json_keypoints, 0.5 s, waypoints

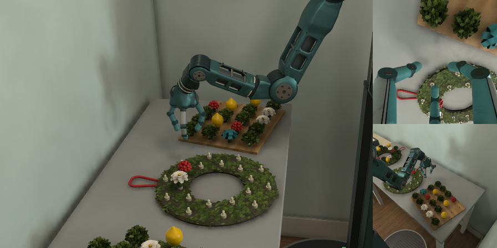R 528 33 950, 0 0 -100, -86 51 0, 61, tips 0 -39 153, 33 19 152, -34 19 152. Base. Camera 331 1445 1695, 12 -88 -45, -99 -10 -7
{"arm": {"points": [528.4, 32.9, 1070.4, 563.1, 13.0, 950.2, 493.3, 53.9, 950.5], "thumb": [0.0, -39.0, 152.5], "index": [33.2, 19.2, 151.9], "middle": [-33.6, 19.4, 151.9]}, "base": [0.0, 0.0, 0.000]}

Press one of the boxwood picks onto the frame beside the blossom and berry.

{"arm": {"points": [527.7, -87.3, 1070.3, 562.5, -107.8, 950.2, 492.6, -66.8, 950.3], "thumb": [0.0, -38.3, 151.9], "index": [33.5, 19.4, 152.0], "middle": [-33.9, 19.7, 152.0]}, "base": [-0.1, 0.0, 0.000]}
